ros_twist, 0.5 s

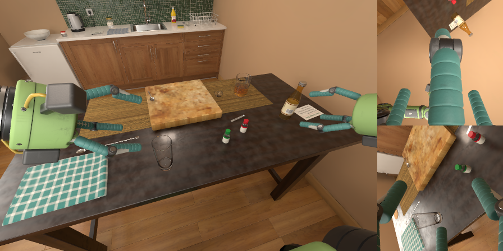R 345 -423 350, 83 13 -55, -16 -88 -45, 79. L 361 23 407, 26 -78 -57, 96 14 26, 84. Camera 129 -23 607, 69 -20 -69, -27 -96 0

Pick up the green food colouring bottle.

right_twist: {linear: {x: 0.097, y: 0.020, z: -0.079}, angular: {x: 0.37, y: 0.14, z: -0.05}}
right_gripper: {position: 0.071}
left_twist: {linear: {x: 0.036, y: -0.042, z: -0.044}, angular: {x: 0.40, y: -0.46, z: -0.36}}
left_gripper: {position: 0.077}
